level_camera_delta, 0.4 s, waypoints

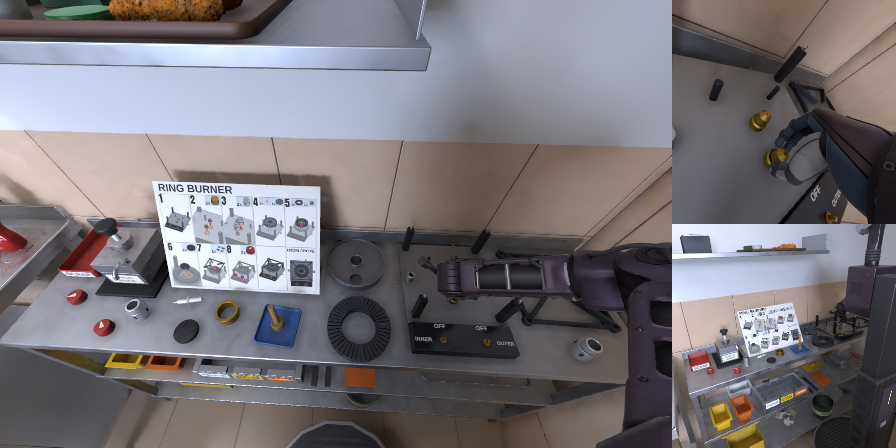R 306 622 322, 0 100 0, 86 0 51, 19, tips 12 23 104, 20 55 105, 5 54 105, -8 35 48, -18 35 43. Base. Camera 676, 0 74 67, 100 0 0

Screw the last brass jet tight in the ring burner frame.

R500500499500390501502t500500500i500500500m500501500r500499503l501498503 B500500500
